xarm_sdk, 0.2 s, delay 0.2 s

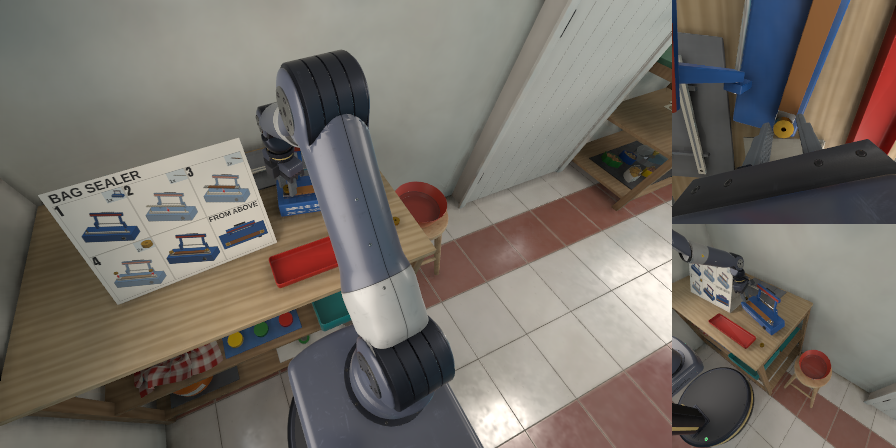R 594 41 98, 1 0 -100, -92 -39 0, 35. Base. Head -22 54. Camera 9 127 724, 54 -22 -81, -37 -93 0
arm.set_servo_cartesian([594.4, 40.8, 98.4, -179.7, -0.1, -66.7])
arm.set_gripper_position(272)
base.move(0.0, 0.0, 0.0)
head.move(-21.7, 54.4)

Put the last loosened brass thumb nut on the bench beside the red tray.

arm.set_servo_cartesian([594.9, 41.1, 98.2, -179.8, 0.0, -116.9])
